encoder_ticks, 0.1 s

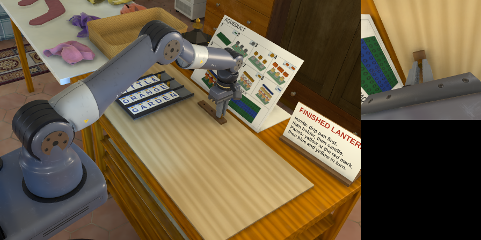R joints 3 75 37 0 68 93, 702 -37 43, -1 0 -100, -99 10 1, 11. Torso joints 539. Base. Camera -182 -664 878, 56 53 -64, 72 -69 6
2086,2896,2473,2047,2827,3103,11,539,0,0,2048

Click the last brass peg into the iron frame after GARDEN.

2086,2883,2477,2047,2836,3103,0,539,0,0,2048
